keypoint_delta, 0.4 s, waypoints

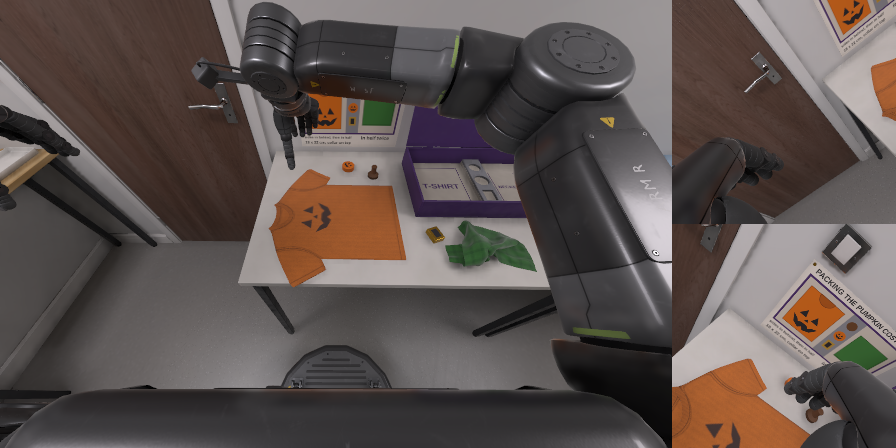R -90 287 430, 0 100 0, 0 0 100, 96, tips 15 -12 123, 21 106 124, 4 106 125, -13 107 122, -28 104 102. L -444 221 263, 0 100 0, 0 0 -100, 96, tips 15 12 123, 21 -106 124, 4 -106 125, -13 -107 122, -28 -104 102. Base. Head 0 52. Camera 1421, 0 80 61, 100 0 0

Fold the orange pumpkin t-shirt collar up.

R524508511t500506502i500496501m500496500r500497500l500498501 L500500500 B500500500
